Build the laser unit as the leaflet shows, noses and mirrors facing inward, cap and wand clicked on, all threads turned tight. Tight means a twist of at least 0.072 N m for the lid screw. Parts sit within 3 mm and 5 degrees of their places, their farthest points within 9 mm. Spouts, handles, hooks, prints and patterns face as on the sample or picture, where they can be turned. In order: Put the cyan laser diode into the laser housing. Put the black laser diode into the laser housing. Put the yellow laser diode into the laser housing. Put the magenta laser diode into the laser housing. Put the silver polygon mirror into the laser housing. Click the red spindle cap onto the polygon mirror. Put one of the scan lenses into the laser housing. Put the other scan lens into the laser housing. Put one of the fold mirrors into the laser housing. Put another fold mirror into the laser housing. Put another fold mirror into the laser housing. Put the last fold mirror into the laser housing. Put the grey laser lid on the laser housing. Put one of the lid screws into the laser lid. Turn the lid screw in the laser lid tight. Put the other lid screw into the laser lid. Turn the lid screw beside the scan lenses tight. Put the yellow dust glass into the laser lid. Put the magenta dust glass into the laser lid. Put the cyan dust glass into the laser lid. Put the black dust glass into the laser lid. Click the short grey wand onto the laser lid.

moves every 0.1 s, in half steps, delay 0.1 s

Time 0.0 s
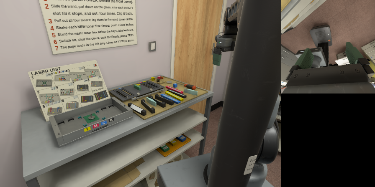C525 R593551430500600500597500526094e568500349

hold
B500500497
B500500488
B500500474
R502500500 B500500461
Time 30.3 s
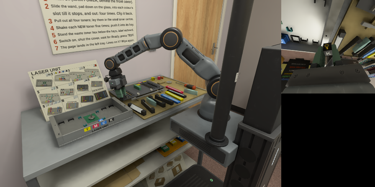C525 R462602453518598490554499584023e530523440

R449500405498542502500
R451504409500540500500
R453512417500536500500
R465532439500526502500
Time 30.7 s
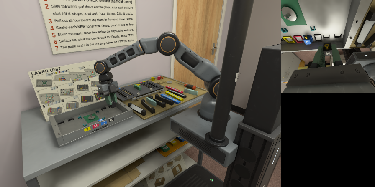C525 R452603433514598485576499565023e525528433

R479548462500516502500
R492554484498508500500
R498550496
R500534500
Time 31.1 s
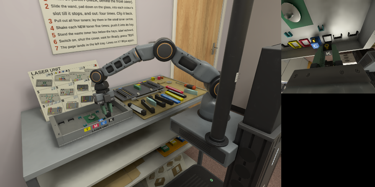C525 R449614428513598483581500559023e521534431

R500512502
hold
R500500502
R500500500
hold
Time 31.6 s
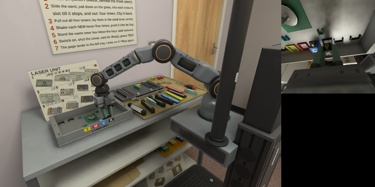C525 R449616428512598483581500559023e521534431

R500500500
R500504500
R500510500
R502516500
R500518500
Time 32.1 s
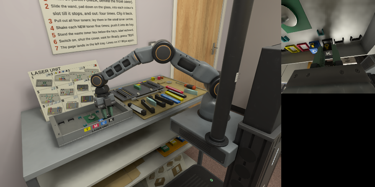C525 R449617428512598483581500559023e520535431

R500514502
R500508502
R500504500
R500502500
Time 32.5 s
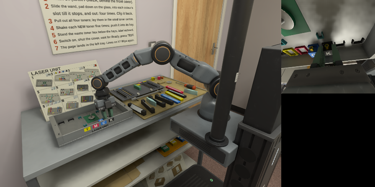C525 R449620428512598483581500559023e520536431

hold
hold
R500502500500500500510
R500502500500500500509
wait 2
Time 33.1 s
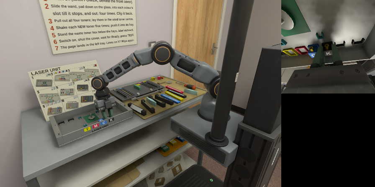C525 R449620428512598483581500559027e520536431

hold
hold
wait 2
R500484500
R502464502500500500504
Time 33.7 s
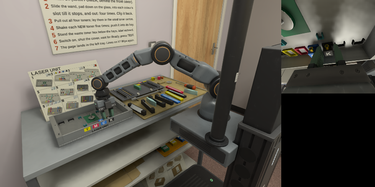C525 R449620428512598483581500559032e520536431

R506446512502506500500
R510436524504514500500
R521450550508526500500
R531472574512538500500
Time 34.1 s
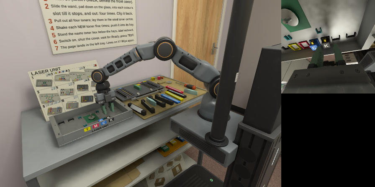C525 R451608432511598484585499553033e525528433

R539488591514548500500
R544496601516554500500
R544500603516556502500
R544500603514556504500
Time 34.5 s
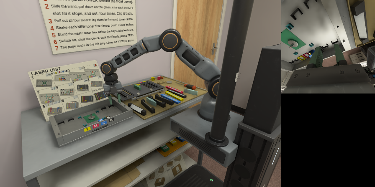C525 R459606452506599492598495518036e532521440

R544498603514556504500
R544498603514556506500
R544500601512556508500
R546500601510556508500
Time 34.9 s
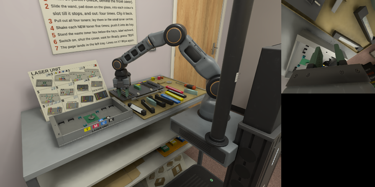C525 R468606475500600500597500475036e539517447

R544498603510556510500
R544500601510554510500
R544500601510554510500
R544498601508556512500
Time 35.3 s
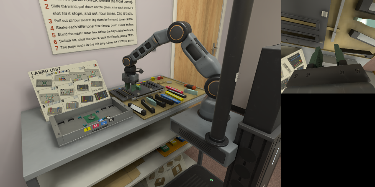C525 R478606497495600508577509437036e545516454

R542498601508556514500
R544498603508554516500
R544500601506554516500
R544500601504554516500
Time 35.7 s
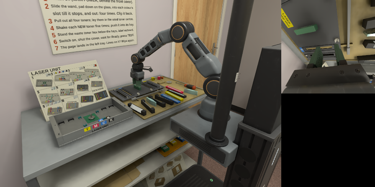C525 R488605520489598517543520412036e549517462

R544500601504554518500
R544498601504554520500
R544498601504554522500
R542498601502552522500
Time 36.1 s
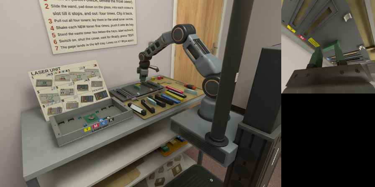C525 R497605542484596524501525403036e553521471

R544500603502552522500
R544500603502552524500
R544498601500550526500
R544498601498550526500
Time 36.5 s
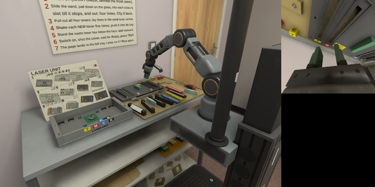C525 R507605565478592533459522411036e557529481

R544500601498550526500
R542502599498550528500
R537510591498544526500
R531522578498536522500
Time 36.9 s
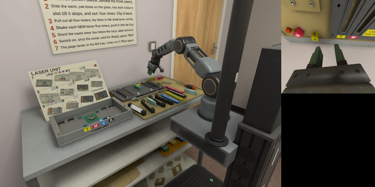C525 R516605587474588540426508433036e561542492

R521536552500524516500
R508542524500512508500
R502530508
R500516502
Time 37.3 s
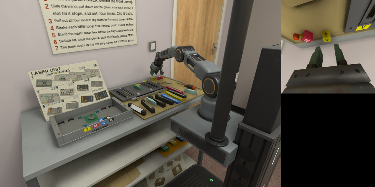C525 R520613596472586543416500446036e562553497

R500504500500500500500
hold
R498500500
hold
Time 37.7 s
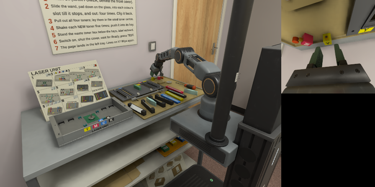C525 R520614596472586543416500446036e562553497

hold
R500506500
R500514500
R500528500
R498538498
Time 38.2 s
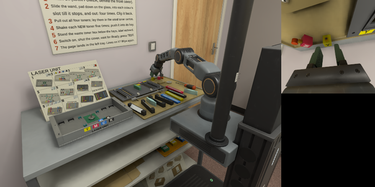C525 R520617596472586543416500446036e562555497

R498532498
R500518500
R502508500
hold
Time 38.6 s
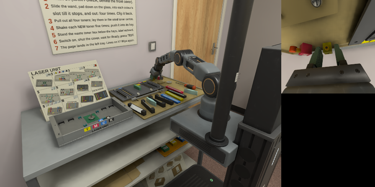C525 R520622596472586543416500446036e562557498

hold
R500500500500500500492
hold
hold
hold
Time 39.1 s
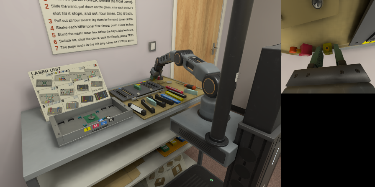C525 R520622596472586543416500446028e562557498

R500500500500500500492
hold
R500500500500500500492
hold
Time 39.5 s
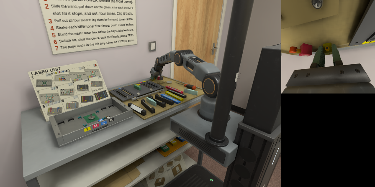C525 R520622596472586543416500446023e562557498

R500500500500500500492
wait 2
R500488500
R502474498
R512452492500496500500
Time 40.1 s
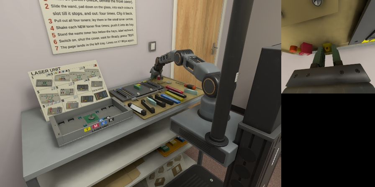C525 R520619596472586543416500446023e562555498

R528442484500490500500
R554450469500478500500
R577472455498468500500
R591484447498462500500
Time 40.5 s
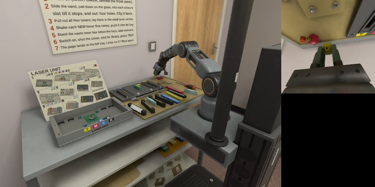C525 R531610590466586538425500434023e569539493

R595486443500460500500
R595488443500460500500
R597488443498460500500
R597488443498460500500
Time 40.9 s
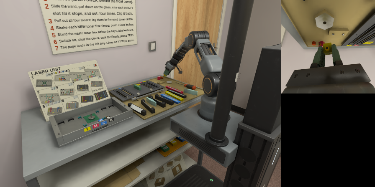C525 R552607577456586527448500415023e581528488

R597488443498460500500
R599488440498460500500
R599488442498460500500
R599488440498458500500
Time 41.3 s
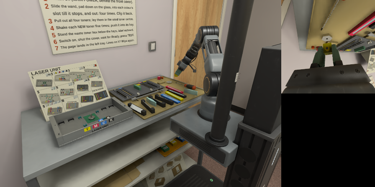C525 R573604565450585513475500403023e592522484

R597488443500460500500
R599490442500460500500
R599488442498460498500
R601488440498460498500
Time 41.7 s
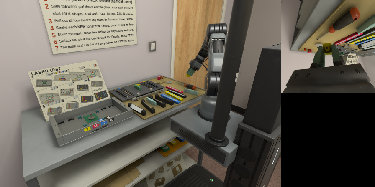C525 R595601552448586498504500400023e601521480

R597488445498462500500
R579492455498468500500
R558496467498476500500
R532498484500486500500
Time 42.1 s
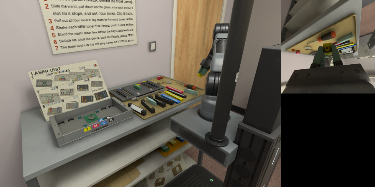C525 R611599542450585485527500404023e608521478

hold
hold
R498500500
hold
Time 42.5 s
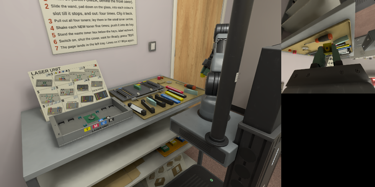C525 R613599542450585484530500404023e609521478

B498500505
B496500514
B493500526
B490500536
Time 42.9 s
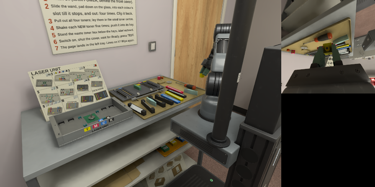C525 R609599541451585483533500406023e607521477

B487499545
R498500498 B485499553
B483499559
B480499565
